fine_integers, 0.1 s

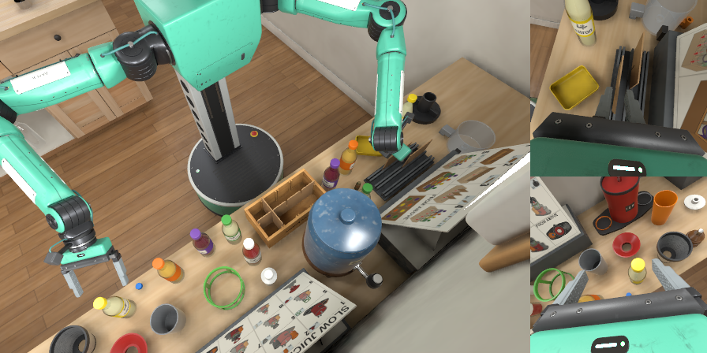R 520 -668 246, 64 -28 -71, -43 -90 -3, 110. L 696 315 141, 2 59 -80, 100 -3 0, 22. Camera 910 -379 1055, -41 26 -88, 61 79 -5
51961,-66821,24560,27178,-6250,11202,11000,69634,31450,14095,-18875,-18301,-6218,2197

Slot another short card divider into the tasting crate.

51970,-66785,24580,27173,-6245,11205,11000,69596,31417,13600,-18909,-18297,-6223,2197
